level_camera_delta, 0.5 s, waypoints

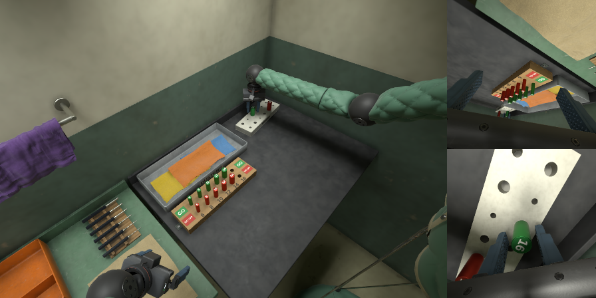R 126 790 1016, 0 100 0, -100 0 1, 40. L -181 668 209, 22 82 53, -93 0 37, 110. Base. Camera 854, -3 73 68, 100 4 0

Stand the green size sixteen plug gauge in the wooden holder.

R500500500500500500485 L500500500 B500500500
